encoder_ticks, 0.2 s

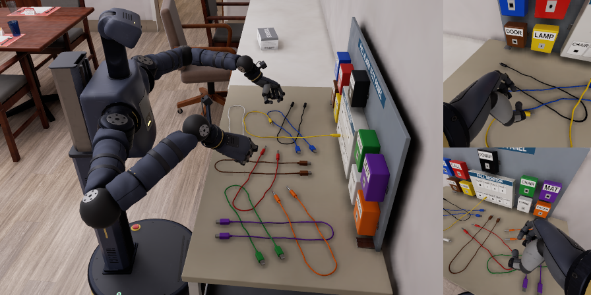R joints 74 86 -54 131 -91 62 -118, 441 -249 224, 3 50 -86, 100 -7 0, 14, tips 17 26 107, 18 67 108, 6 43 75, -10 40 67, -21 39 59. L joints 65 66 -65 101 60 -57 82, 612 322 78, 18 -48 -86, -84 -53 12, 14, tips 17 -27 106, 17 -68 107, 7 -44 74, -10 -40 66, -21 -39 60. Torso joints 594. Base. Camera 426 -1245 941, -3 82 -57, 100 1 -4
2892,3029,1436,3539,1016,2750,709,14,17,26,107,18,67,108,6,43,75,-10,40,67,-21,39,59,2785,2799,1303,3194,2730,1395,2980,14,17,-27,106,17,-68,107,7,-44,74,-10,-40,66,-21,-39,60,594,0,0,2048

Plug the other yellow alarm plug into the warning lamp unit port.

2892,3028,1436,3539,1016,2750,710,15,18,26,107,18,68,108,6,43,75,-10,40,67,-21,39,59,2753,2830,1303,3195,2810,1506,2798,14,17,-26,106,17,-68,107,7,-43,73,-10,-40,65,-21,-39,60,594,0,0,2048
